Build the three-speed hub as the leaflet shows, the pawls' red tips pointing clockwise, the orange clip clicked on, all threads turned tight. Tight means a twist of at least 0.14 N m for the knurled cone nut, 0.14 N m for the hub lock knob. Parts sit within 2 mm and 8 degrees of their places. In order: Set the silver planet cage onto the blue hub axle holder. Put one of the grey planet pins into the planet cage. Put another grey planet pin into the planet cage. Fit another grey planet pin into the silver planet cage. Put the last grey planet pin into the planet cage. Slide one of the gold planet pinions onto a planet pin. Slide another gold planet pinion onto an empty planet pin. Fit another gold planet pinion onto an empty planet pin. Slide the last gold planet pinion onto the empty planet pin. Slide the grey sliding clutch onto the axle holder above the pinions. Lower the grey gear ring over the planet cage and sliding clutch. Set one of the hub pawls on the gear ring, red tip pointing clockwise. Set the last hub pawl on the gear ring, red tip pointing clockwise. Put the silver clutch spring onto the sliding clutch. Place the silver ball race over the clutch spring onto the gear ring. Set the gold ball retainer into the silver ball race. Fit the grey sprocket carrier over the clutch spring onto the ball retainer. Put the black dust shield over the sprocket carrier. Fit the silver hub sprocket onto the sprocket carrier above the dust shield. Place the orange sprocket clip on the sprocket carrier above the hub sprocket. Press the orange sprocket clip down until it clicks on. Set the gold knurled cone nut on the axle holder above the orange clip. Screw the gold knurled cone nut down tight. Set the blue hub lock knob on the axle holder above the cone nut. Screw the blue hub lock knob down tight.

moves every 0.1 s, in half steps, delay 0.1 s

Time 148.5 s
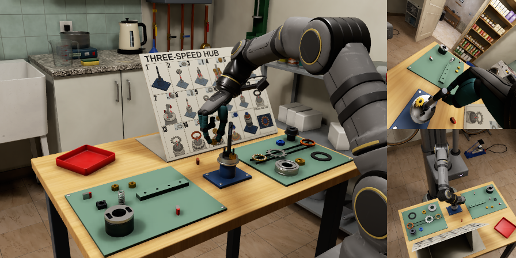C521 R515583449507599485410500456004t513528604i513551605m505538554e556521397

R522520505
R507520501
hold
hold
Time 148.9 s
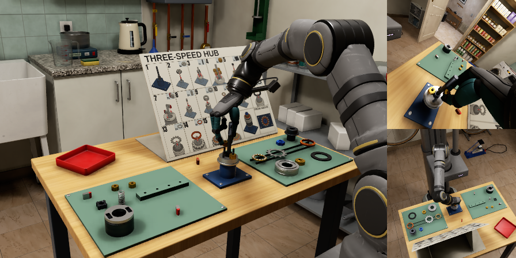C521 R520586450508598484411500455004t513528604i513551605m505538554e557522398

hold
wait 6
R499500502
R499502502
R500504500
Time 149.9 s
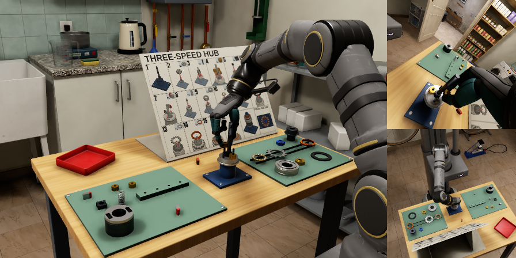C521 R519586450508598484411500455004t513528604i513551605m505538554e557522398

R502506501
R502508501
R500510503e492502501
R499510502
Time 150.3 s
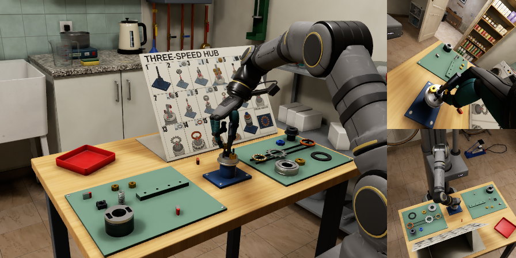C521 R519587450508598484411500455004t513528604i513551605m505538554e557523399

R500510500
R500510500
R500510500
R500510500
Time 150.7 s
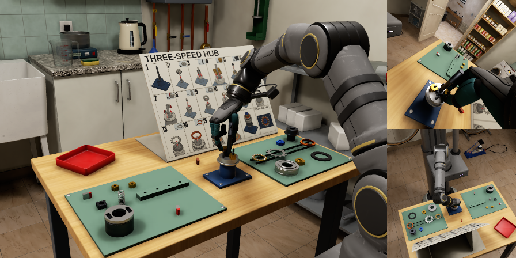C521 R519589450508598484411500455004t513528604i513551605m505538554e556523399

R500510500
hold
hold
hold
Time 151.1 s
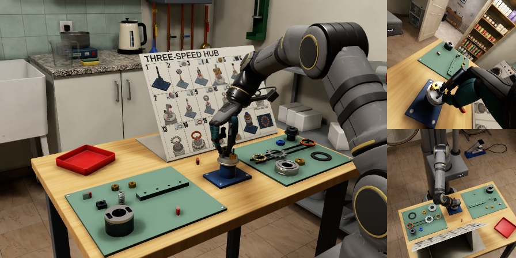C521 R519591450508598484411500455004t513528604i513551605m505538554e555524399

Rt501505499i501495499
Rt500502500i500498500
Rt500499500i500501500
Rt500499500i500501500
Rt500498500i500502500
Rt500498500i500502500
Rt500496500i500504500
Rm500499502
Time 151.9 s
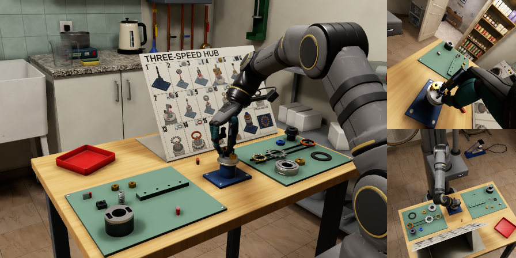C521 R519591450508598484411500455009t513524605i513554606m505538554e555524399

Rm500498504
Rm500500503
R500496500t500499500m500500505
R494482500503504503500
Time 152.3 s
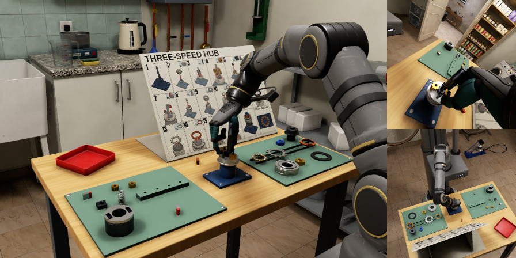C521 R519591450508598484411500455012t513522605i513557606m505536557e555524399

R486468498506510502500m500500504
R464462490510520503500
R440464481513526506500m500500502
R421476472518532507500
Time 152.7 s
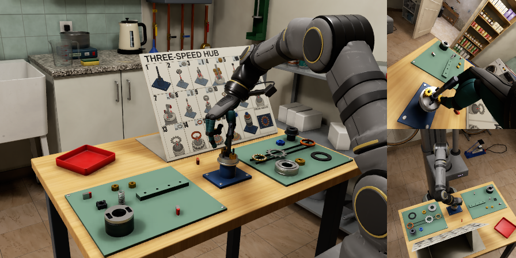C521 R515586450506599488407501462012t513522605i513557606m505536561e556520396

R412486467520536507500
R411496463522540505500
R413500463523540504500
R413502463523540504500
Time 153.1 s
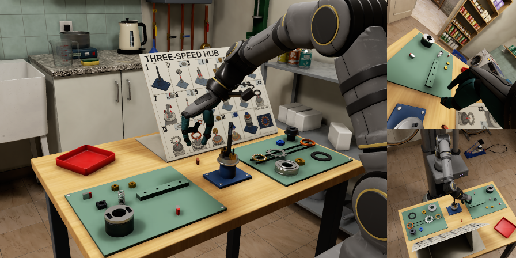C521 R500584444500600499401500484012t513522605i513557606m505536562e554512386

R413504463524538502500
R413506463524538500500
R415510464524540497500
R414518466524540497500
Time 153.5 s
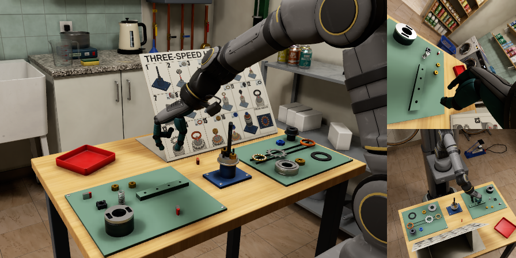C521 R485585438502599513400501507012t513522605i513557606m505536562e553507375

R414528466524540497500
R421544469521536497500
R433556474520534496500
R453560484517528496500
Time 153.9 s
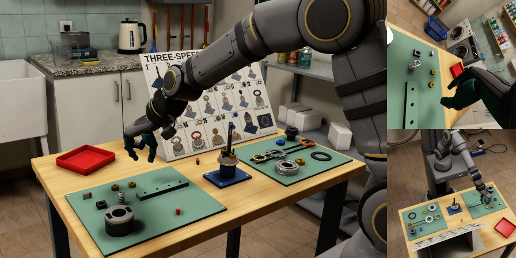C521 R470591432509597524405501531012t513522605i513557606m505536562e545508369

R472554489515522495500
R490536497511514496500
hold
hold
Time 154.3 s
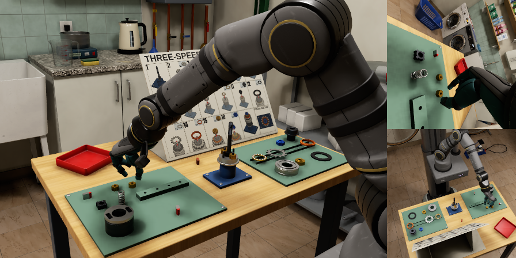C521 R466599430515594531410500543012t513522605i513557606m505536562e532513361

hold
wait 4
R503500503
hold
hold
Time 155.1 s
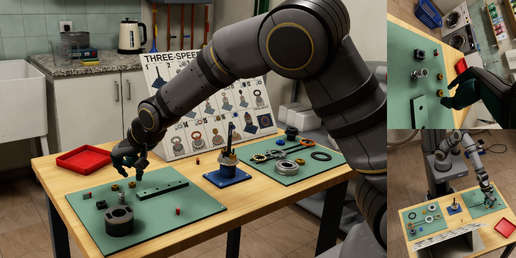C521 R466600430515594531410500543012t513522605i513557606m505536562e531513360

hold
R502510501
R502520501
R502526501
R502524501
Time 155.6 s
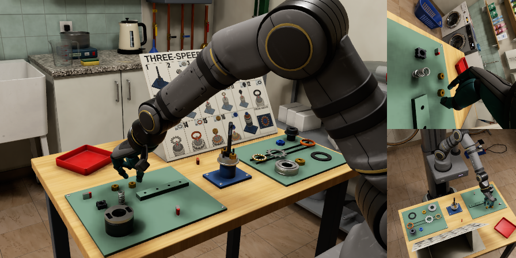C521 R466602430515594531410500543012t513522605i513557606m505536562e530514361

R502516501
hold
hold
hold
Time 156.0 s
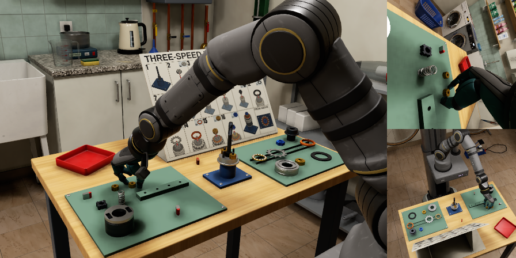C521 R466605430515594531410500543012t513522605i513557606m505536562e530515362

Rt500505500i500494500
hold
Rt500505500i500494500
Rt500505500i500494500
Rt500503500i500496500
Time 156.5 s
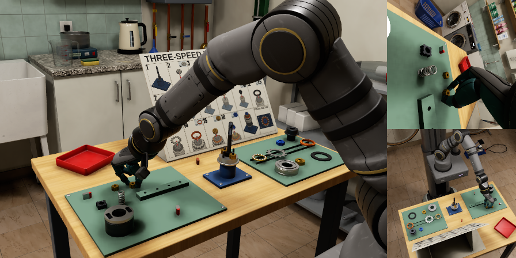C521 R466604430515594531410500543006t513526605i513552606m505536562e530515362

Rt500504499i501494498
Rt501507498i502492497m500500497
Rt501505498i501495498
Ri500497499
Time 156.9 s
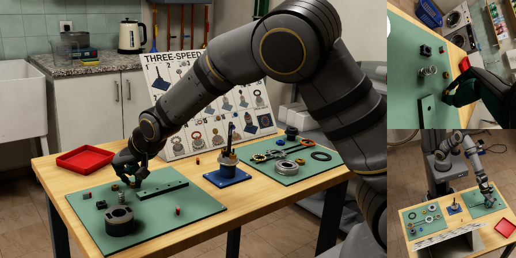C521 R466605430515594531410500543004t513527605i514550606m505536561e530515362

Rm500500498
Rt500504499m500500498
hold
hold
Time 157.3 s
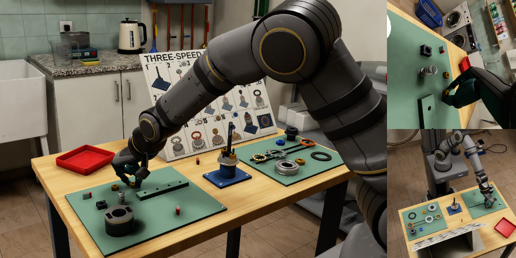C521 R466605430515594531410500543004t513526604i513550606m505537558e530515362

R507478504499504502500
R518458507499508502500
R545438512500516500500
R572434517500522500500
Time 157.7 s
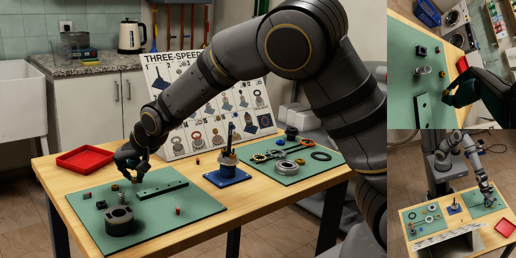C521 R469599431516594530412500547004t512526604i513550606m505536558e532512359

R598436524500530500500
R614440529500534500500
R623446532498536499500
R626452534498538499500t501505498i501495498m500500499e549478471
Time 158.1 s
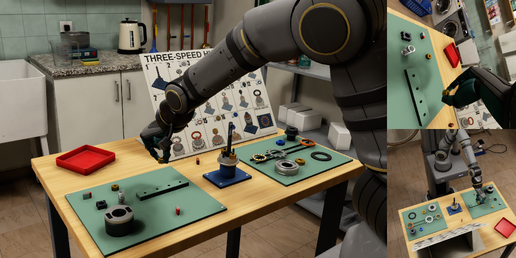C521 R485589435520594528420499560004t512526604i513550606m505536558e539508355

R628460535498538499500t501507498i501494498e545484475
R625468536501536498500t501508498i501493498m500500498e538486480
R615484535500530497500e529490491
R596502532500524497500m500500498
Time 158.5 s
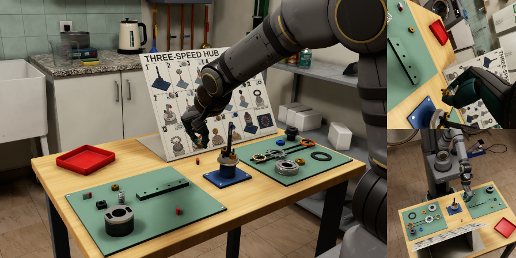C521 R509582441526594522437500577004t513527604i513550605m505537556e550503351

R566520525498518499500m500501498
R538528517t501506498i501494498
R516522509t501504499i501495499m500501500
R507512504501502498500m500500502
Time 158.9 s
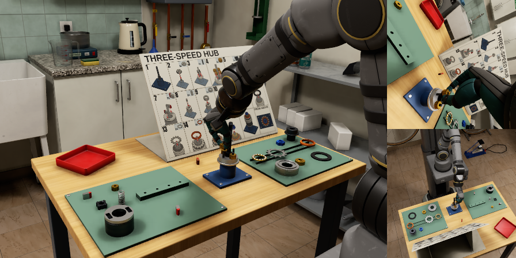C521 R518585444528594519443500582004t513527604i513550605m505538554e550504352

hold
Rm500499502
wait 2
R499500502
hold
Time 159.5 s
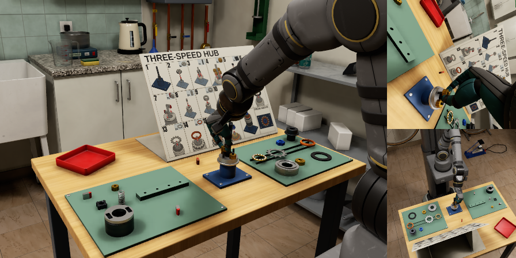C521 R518586445529594519443500582004t513527604i513550606m505537557e548504352

R499502502
hold
R500506503
R500510503
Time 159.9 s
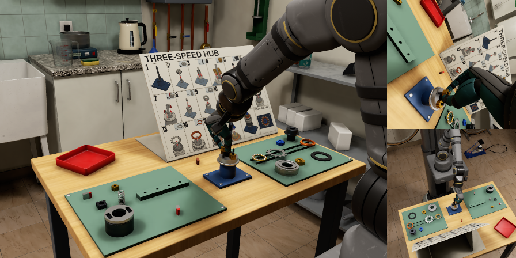C521 R518587445529594519443500582004t513527604i513550606m505537557e548504352

R502512501
R502512501
R500510500
R502510501
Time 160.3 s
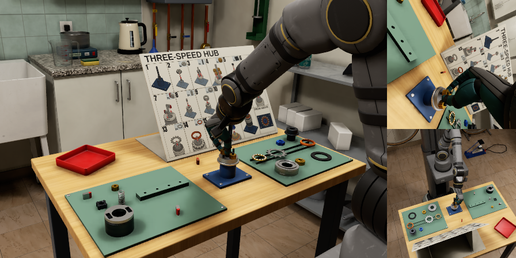C521 R518589445529594519443500582004t513527604i513550606m505537557e547504353

R500510500
R502510501
R500508503
hold
